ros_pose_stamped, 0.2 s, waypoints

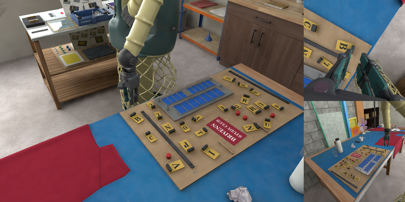R 391 -599 118, 0 0 -100, -100 8 0, 25. Base. Camera 1056 -1213 845, -50 58 -64, 76 65 0
pose: {position: {x: 0.3910, y: -0.5994, z: 0.1178}, orientation: {x: 0.678, y: -0.735, z: -0.001, w: 0.001}}
gripper: {position: 0.0245}
base: {forward: 0.0000, left: 0.0000, turn_left: 0.000}

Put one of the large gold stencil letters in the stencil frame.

pose: {position: {x: 0.3904, y: -0.5991, z: 0.1104}, orientation: {x: 0.678, y: -0.735, z: -0.001, w: 0.001}}
